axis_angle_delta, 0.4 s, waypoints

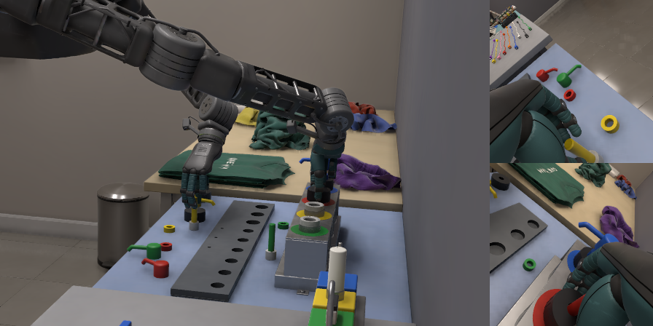R 596 75 127, 0 -1 -100, -10 99 -1, 42, tips 16 17 124, 25 74 125, 6 74 125, -10 42 56. L 308 104 70, 0 0 -100, 13 99 0, 25, tips 15 -27 124, 24 -67 126, 6 -67 125, -10 -40 66. Base. Camera 712 -1510 559, -17 96 -23, 98 19 4

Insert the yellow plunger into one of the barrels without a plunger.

right position: 0.1 -0.1 -0.1; rotation: 0.01 0.00 -1.00 28.5; gripper: 2.7; thumb: 0.3 4.5 -1.7; index: -0.3 -2.2 -0.7; middle: -0.1 -2.2 -0.8; ring: 0.0 0.0 0.0
left position: 0.0 0.1 0.0; rotation: 0.99 0.13 0.03 0.1; gripper: 2.5; thumb: 0.0 0.0 0.0; index: 0.0 0.0 0.0; middle: 0.0 0.0 0.0; ring: 0.0 0.0 0.0
